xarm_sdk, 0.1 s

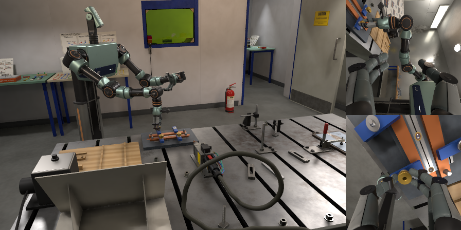R 631 -116 68, 0 0 -100, 21 -98 0, 21, tips 0 -18 145, 12 20 146, -12 20 146. L 546 145 295, -6 -100 -4, -7 -3 100, 64, tips 0 41 146, 12 -40 147, -12 -40 147. Base. Camera 1455 -1427 707, -45 83 -34, 88 47 -4
right.set_servo_cartesian([631.3, -115.7, 68.1, 179.9, 0.2, 12.3])
right.set_gripper_position(140)
right.move_thumb(0.0, -18.3, 144.7)
right.move_index(11.5, 19.6, 146.0)
right.move_middle(-11.5, 19.5, 146.5)
left.set_servo_cartesian([546.2, 144.6, 294.6, 92.2, -4.0, -3.8])
left.set_gripper_position(432)
left.move_thumb(0.0, 41.2, 145.7)
left.move_index(11.5, -39.9, 146.6)
left.move_middle(-11.5, -39.9, 146.6)
base.move(0.0, 0.0, 0.0)

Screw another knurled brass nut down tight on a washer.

right.set_servo_cartesian([632.2, -115.5, 68.8, 180.1, -0.1, -2.7])
right.set_gripper_position(32)
right.move_thumb(0.0, 2.9, 134.3)
right.move_index(11.5, 1.4, 139.5)
right.move_middle(-11.5, 0.4, 138.8)
left.set_servo_cartesian([546.1, 144.5, 294.8, 92.2, -3.9, -3.8])
left.set_gripper_position(431)
left.move_thumb(0.0, 40.7, 145.3)
left.move_index(11.5, -39.7, 146.8)
left.move_middle(-11.5, -39.7, 146.8)
